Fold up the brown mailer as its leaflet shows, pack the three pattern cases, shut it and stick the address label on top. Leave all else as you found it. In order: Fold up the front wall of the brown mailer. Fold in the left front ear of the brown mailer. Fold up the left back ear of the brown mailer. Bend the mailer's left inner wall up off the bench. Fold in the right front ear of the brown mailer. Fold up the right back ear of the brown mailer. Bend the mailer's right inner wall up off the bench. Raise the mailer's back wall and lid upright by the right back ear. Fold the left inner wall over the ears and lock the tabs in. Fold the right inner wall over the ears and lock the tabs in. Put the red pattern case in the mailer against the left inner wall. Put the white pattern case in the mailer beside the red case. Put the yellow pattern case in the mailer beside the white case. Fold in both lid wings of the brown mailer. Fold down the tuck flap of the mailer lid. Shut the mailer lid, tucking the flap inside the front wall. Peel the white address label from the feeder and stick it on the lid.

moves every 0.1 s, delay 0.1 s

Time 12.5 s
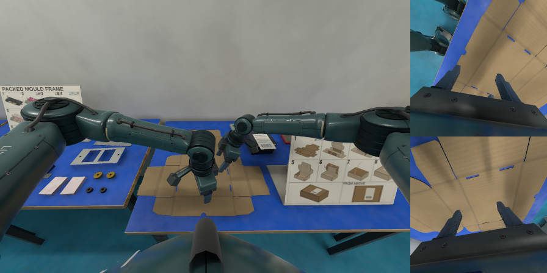C540 R510622343463593500500499400080e588546300 L494616307499600506471494595080e421543306 E500540

R483513510501500501500 L488526493500518501500
R487510508501500501500 L489523494500516501500
R491506506 L491519496500513500500
R495503503500500501500 L495511497500508500500
L499504499
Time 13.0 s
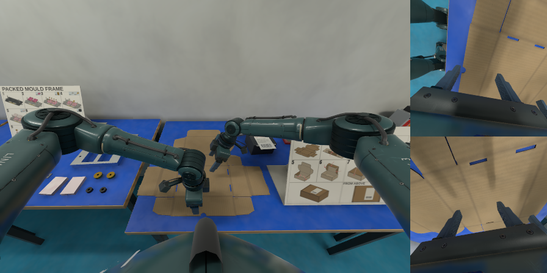C540 R503628347462592500500500400080e579551303 L489628304500600507499493600080e417549305 E500540

hold
L500500500500500500500
R500501500 L500501500
R500508499 L499507499
R500516497 L499515498
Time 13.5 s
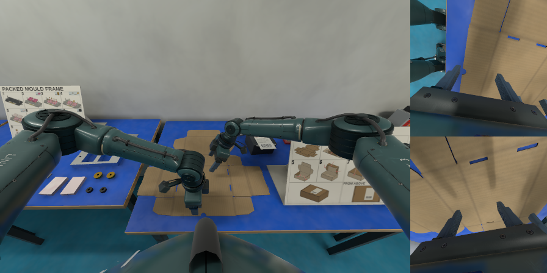C540 R503628347461592500500500400080e579551304 L489628304500600507500493600080e417549305 E500540

R499521496 L499519498e504509500
R498521496 L500518498e503508500
R498520496 L499518498e502507500
R499518497 L499516498e503510499
R500513498 L500510499e502505500
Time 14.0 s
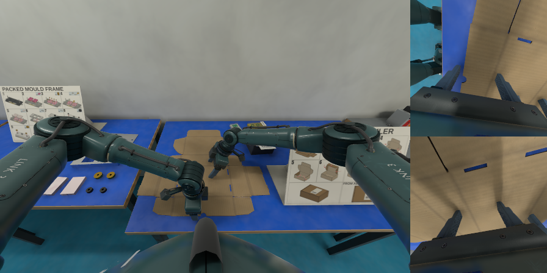C540 R502637346461592500500500400080e577556304 L488638303500600507500493600080e418554305 E500540

L500504500e501502500
hold
hold
R500515498 L500503504
R499516498 L499503507
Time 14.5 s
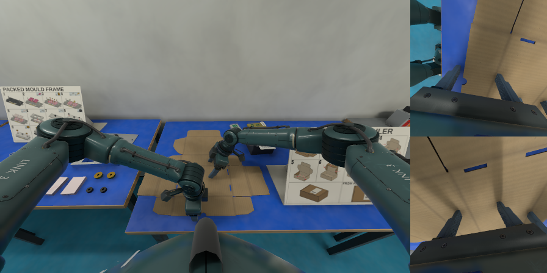C540 R502637346460592500500500400080e577557304 L488639303500600506500494600080e419555305 E500540

R499517498 L499503510
L499502512
L499501511
L500499508
L500497506
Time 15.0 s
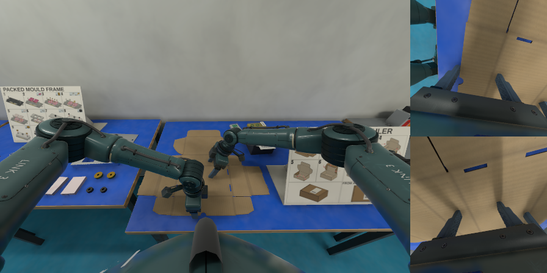C540 R502637347460592500500499400080e577557304 L488639306500600505500495600081e418555305 E500540

L500495505502500500500
L500492506
L500492505
L500496502
L500502498
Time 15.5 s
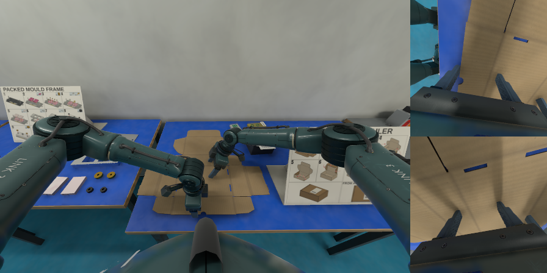C540 R502637346461592500500499400080e577557304 L488636306500600507500493600081e418553306 E500540

L500506495
L499507494
L499505497
hold
L500501506
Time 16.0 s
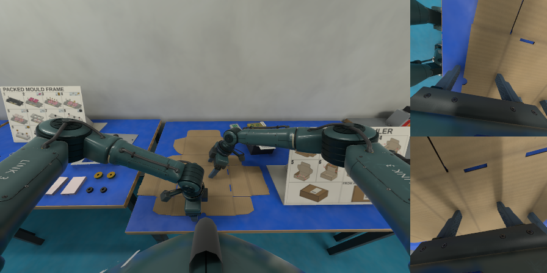C540 R502637346461592500500499400080e577557304 L488638303500600508500492600080e418555305 E500540

L500500511
L500496512
L500492509
L500485510
L500480513
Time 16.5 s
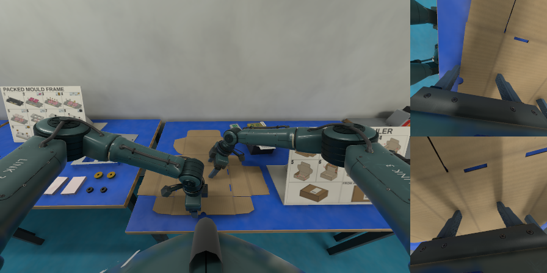C540 R502637347461592500500500400080e577557304 L488636306500600506500494600081e418554306 E500540

L500476516
L499475521
L499477529
L500484534e501487501
L500493537
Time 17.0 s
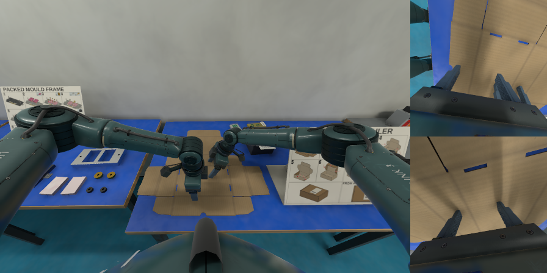C540 R502637346461592500500499400080e577557304 L488624317500600507500493600080e416547305 E500540

L500502538
L500511536
L500518533
L500521526
L499520518
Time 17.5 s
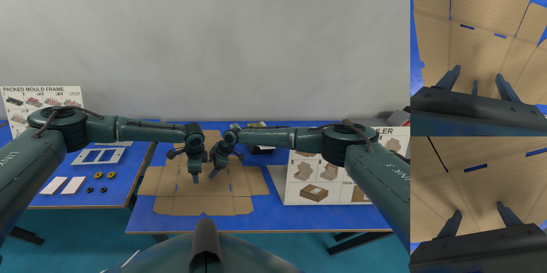C540 R502637346461592500500499400080e577557304 L488627335500600507500493600080e420548306 E500540

L500513510
L500504503
L500493494500500499500
L499484485500500497500
L499480477500500496500e482485496
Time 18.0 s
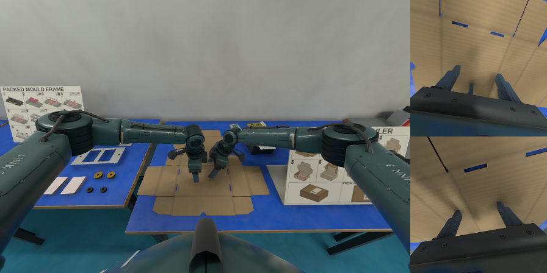C540 R502637346460592500500499400080e577557304 L488629336501600507500493600080e421551307 E500540

L499481471500500495500
L495487466499501494500
L488493464499501493500
L478500467499500493500
L470506473499500494500
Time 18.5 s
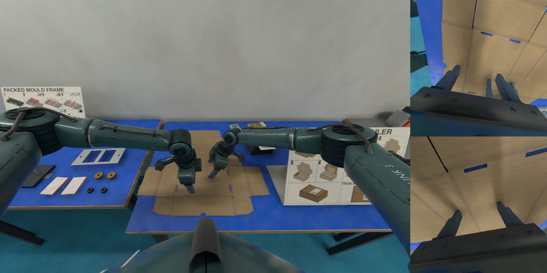C540 R502638346460592500500499400080e577558304 L485622319512599508500492600080e409547303 E500540

L463511484497500496500e460503476
L459513495496501497500e462501474
L458514502496500497500e466502473
L458514503496500498500
L458514506496497498500
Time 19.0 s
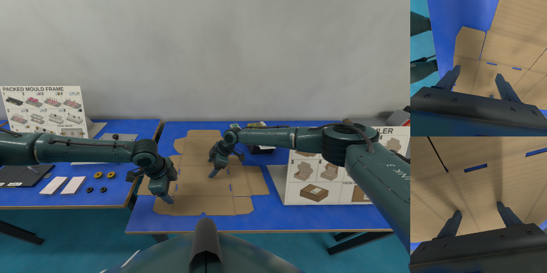C540 R502637346461592500500499400080e577557304 L465626313519598503500497600080e388547290 E500540

L462511513496494498500
L474506521496489499500
L487502528496484500500
L497499530496482500500
L501499528495481500500
